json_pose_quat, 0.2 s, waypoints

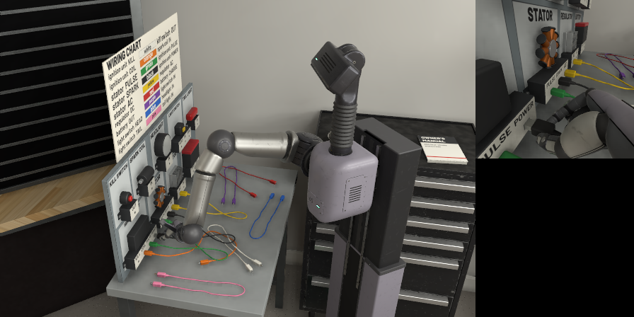R 528 -305 55, 59 -45 -67, -60 -80 0, 5, tips 13 27 104, 13 53 105, 6 38 53, -8 35 47. Base. Camera 836 1043 1122, -35 -80 -49, -91 40 -1
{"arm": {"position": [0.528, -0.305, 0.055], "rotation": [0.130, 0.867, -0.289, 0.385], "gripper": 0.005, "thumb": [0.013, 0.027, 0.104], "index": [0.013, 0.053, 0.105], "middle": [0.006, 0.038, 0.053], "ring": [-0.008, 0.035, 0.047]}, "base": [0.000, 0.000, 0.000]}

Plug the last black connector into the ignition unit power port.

{"arm": {"position": [0.531, -0.306, 0.055], "gripper": 0.000, "thumb": [0.015, 0.045, 0.098], "index": [0.016, 0.036, 0.098]}}
